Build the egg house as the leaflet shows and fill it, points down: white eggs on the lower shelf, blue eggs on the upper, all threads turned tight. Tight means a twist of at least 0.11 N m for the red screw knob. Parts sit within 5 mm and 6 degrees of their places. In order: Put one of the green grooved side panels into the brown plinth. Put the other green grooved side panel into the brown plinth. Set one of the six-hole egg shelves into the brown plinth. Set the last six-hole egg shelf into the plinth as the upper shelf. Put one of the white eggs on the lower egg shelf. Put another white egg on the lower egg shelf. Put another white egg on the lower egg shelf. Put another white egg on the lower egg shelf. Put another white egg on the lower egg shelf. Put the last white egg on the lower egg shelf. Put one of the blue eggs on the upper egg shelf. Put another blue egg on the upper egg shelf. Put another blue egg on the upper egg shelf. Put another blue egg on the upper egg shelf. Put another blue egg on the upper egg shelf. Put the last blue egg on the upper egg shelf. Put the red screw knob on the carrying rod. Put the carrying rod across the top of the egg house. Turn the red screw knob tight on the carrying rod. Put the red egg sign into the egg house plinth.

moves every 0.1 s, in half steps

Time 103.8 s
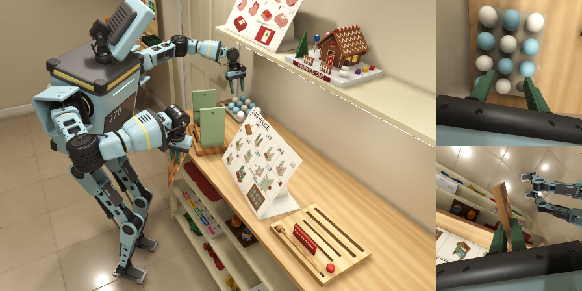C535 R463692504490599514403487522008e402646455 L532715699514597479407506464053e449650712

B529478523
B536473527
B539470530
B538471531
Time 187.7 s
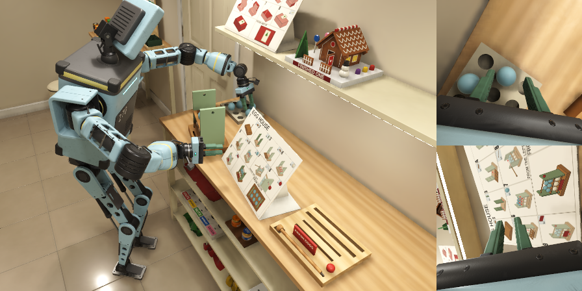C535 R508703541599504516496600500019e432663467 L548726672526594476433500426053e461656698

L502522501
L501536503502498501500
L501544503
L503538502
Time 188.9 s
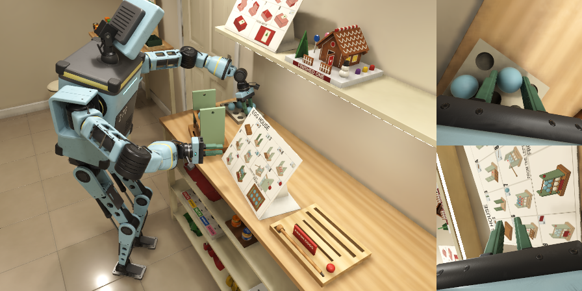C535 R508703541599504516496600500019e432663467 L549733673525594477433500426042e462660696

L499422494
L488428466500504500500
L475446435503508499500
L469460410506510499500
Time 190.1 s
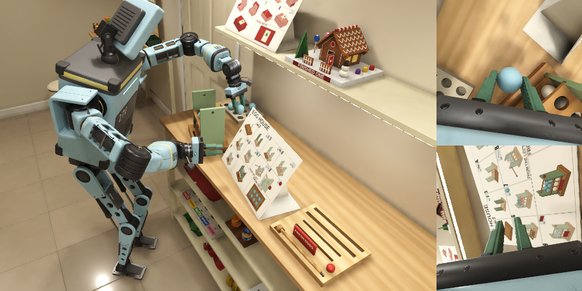C535 R508703541599504516496600500019e433663467 L531702621521596483430503429042e466638685

L443464433489506498500e494472499
L456472453491506499500e494482501
L473484471496504500500
L489494488
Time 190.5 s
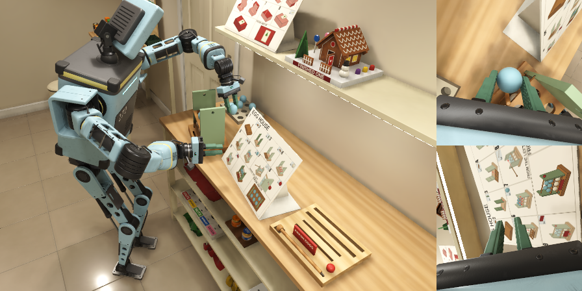C535 R508703541599504516496600500019e432663467 L522695609522595477427500431042e466634685

L498498496
hold
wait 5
L499502502
hold
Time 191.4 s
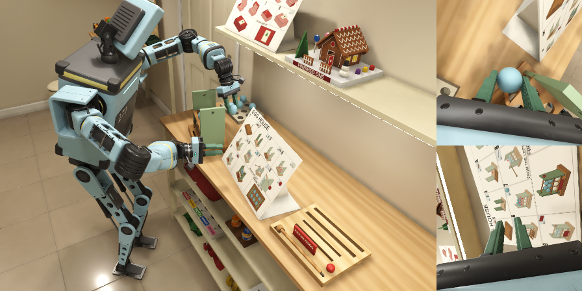C535 R508703541599504516496600500019e432663467 L522695609522595476427500431042e466634685

L500500500
L500498500498500499500
L492500497
L475500494
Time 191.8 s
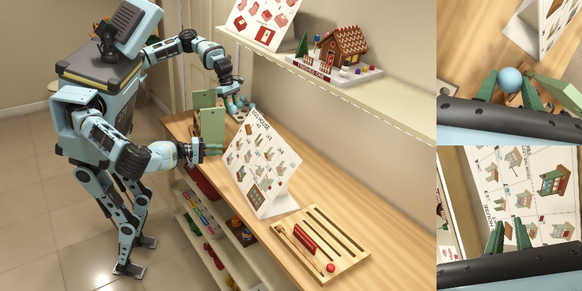C535 R508703541599504516496600500019e432663467 L521696609523594476428500431042e465634685

L450500490
L422502484
L404504480e488484516
L398504478e489480510
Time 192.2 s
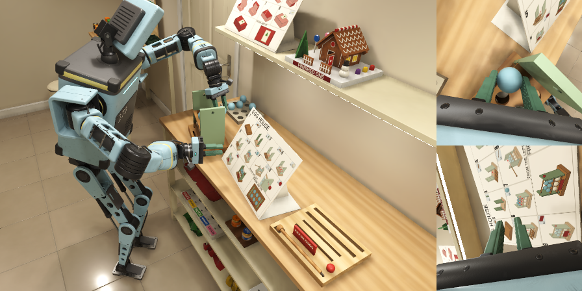C535 R508703541599504516496600500019e432663467 L506696606523594476428500431042e463632689

L407510479e494486501
L422520482e500494496
L446532485e506504490
L471540489e510514488
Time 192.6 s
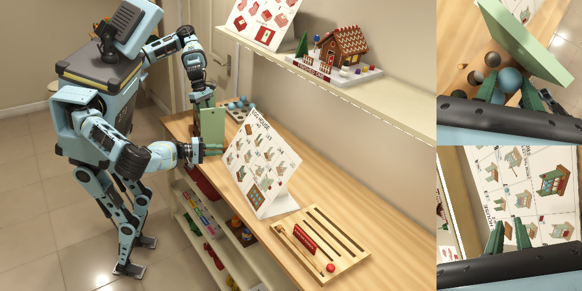C535 R508703541599504516495600500019e433663467 L489700601523594476428500431042e463630688

L488538493e510518492
L497532498e507514497
L500520500
L500508500
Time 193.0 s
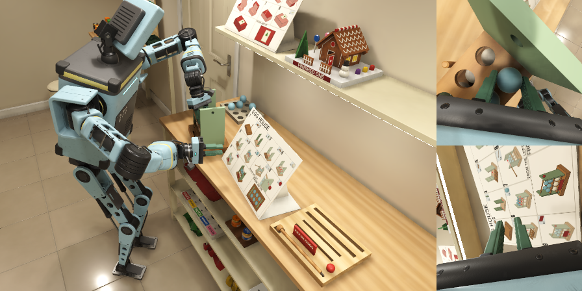C535 R508703541599504516496600500019e433663467 L487707600523594476428500431042e464633687

L499504502
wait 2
L500504500
L501504498
L501504498
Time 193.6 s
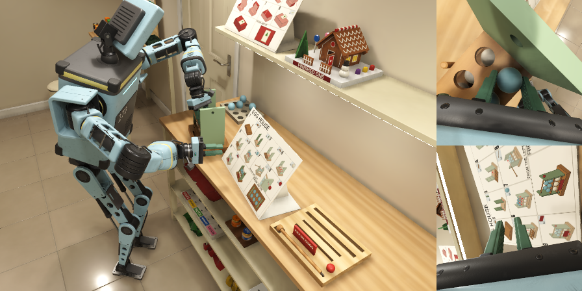C535 R508703541599504516496600500019e432663467 L487707600523594476428500431042e465633686

L500506500500500500510
L502506501500500500506
hold
hold
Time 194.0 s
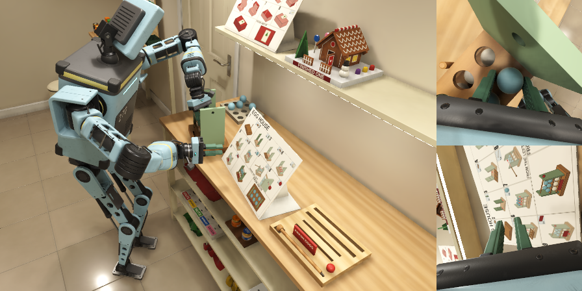C535 R508703541599504516496600500019e433663467 L487708600523594476428500431048e465634686

L500494500
L499482502
L499466502
L503450502
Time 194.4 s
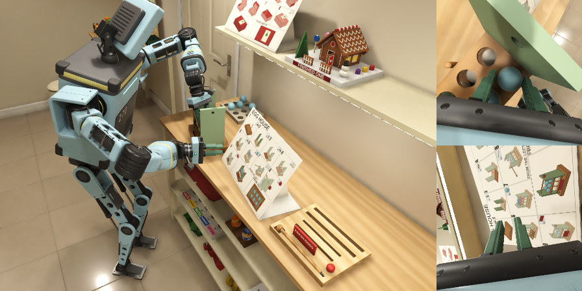C535 R508703541599504516496600500019e432663467 L487704600523594476428500431048e464632687

L517444506
L556460516e491486506
L593484525
L611496530
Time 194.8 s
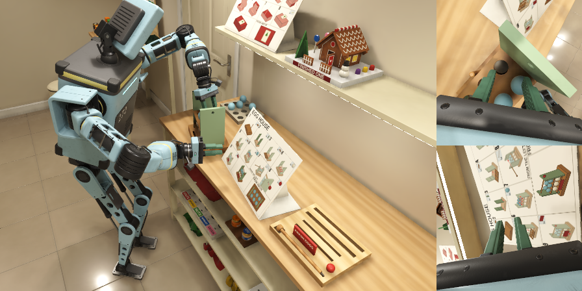C535 R507703541599504516496600500019e432663467 L499696604523594476428500431048e462630689

L612500533
L597504545506506499500
L575512561512516500500e502510501
L546524585519530500500
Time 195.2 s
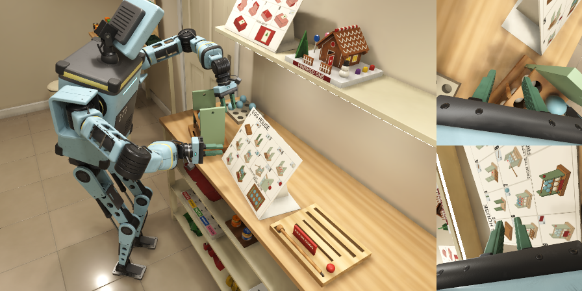C535 R508703541599504516496600500019e432663467 L519697614520595478424502435048e464634688

L523532606523540500505
L511540618527544503500
L509538617528546501500e483514534
L509538617529546499500e481510533
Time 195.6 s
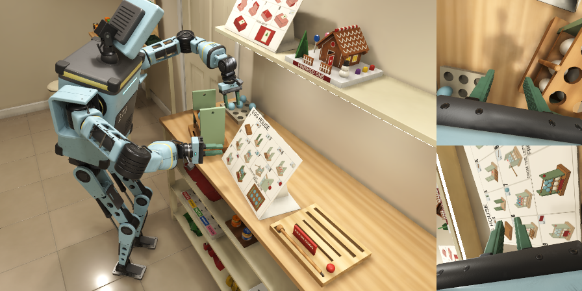C535 R508703541599504516496600500019e432663467 L523705639513599491407509465053e460639696

L508536616527546498500e477512537
L508536616526544500500e475512536
L507536617524542503500e478514531
L505536616522542507500e479516529
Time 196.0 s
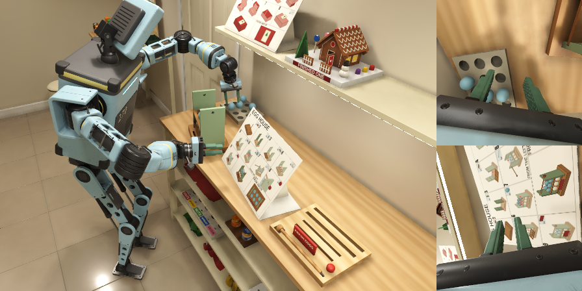C535 R508703541599504516496600500019e432663467 L523713665512599505401512500053e455642704

L504534614518540509500e482516524
L504534611517538511500
L503534601515534510500
L500542564510522506500
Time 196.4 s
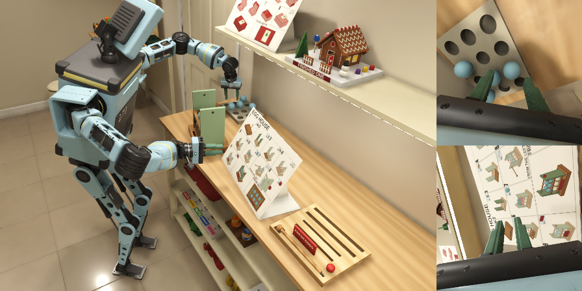C535 R508703541599504516496600500019e432663467 L523721689506599514404502529053e451646709

L502540527505510503500
L501526506502504501500
hold
hold
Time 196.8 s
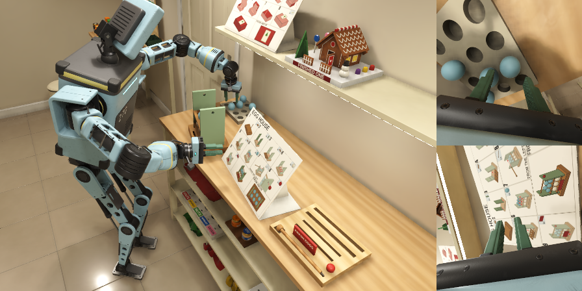C535 R508703541599504516496600500019e432663467 L524726693506599516406500534053e452648709

hold
hold
hold
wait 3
L501510498
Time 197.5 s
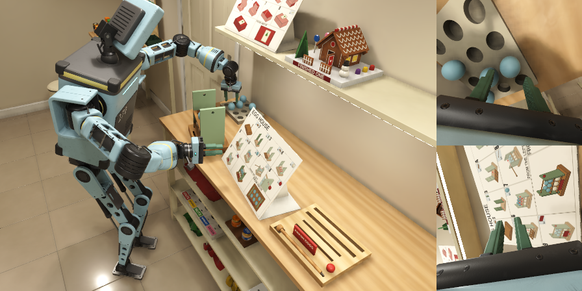C535 R508703541599504516496600500019e432663467 L524726692506599516406500533053e452648709

L501522498
L500536500
L499542502501500498500e506510494
L499536502
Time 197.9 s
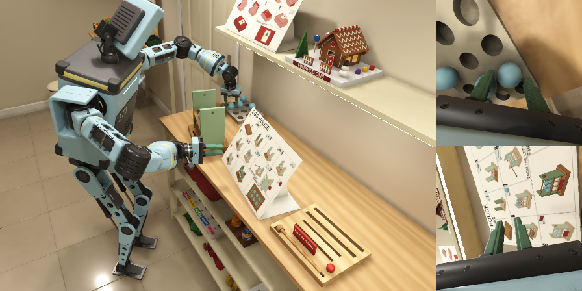C535 R508703541599504516496600500019e432663467 L523734692506598516406500533053e453651708

L501524498500500500486
hold
hold
L500500500
L500498500
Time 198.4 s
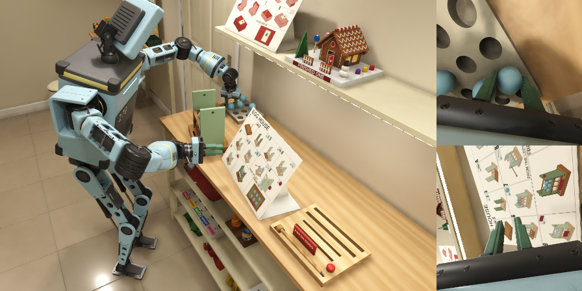C535 R508703541599504516496600500019e432663467 L524737692506598516406500533042e454652707

L500484500
L500466500
L497440501
L496422495
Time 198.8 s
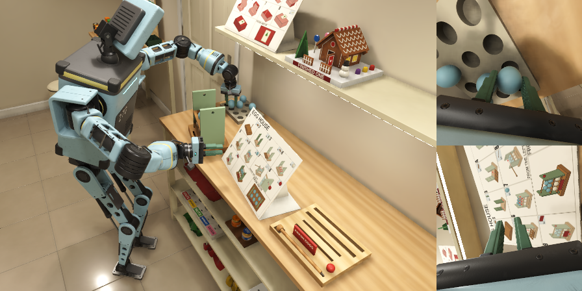C535 R508703541599504516496600500019e432663467 L523729692506598516406500534042e452649708

L490428463496496500500e492468505
L483448430493492500500e500472496
L479462406492492502500e509478486
L476464395492492502500e516480479
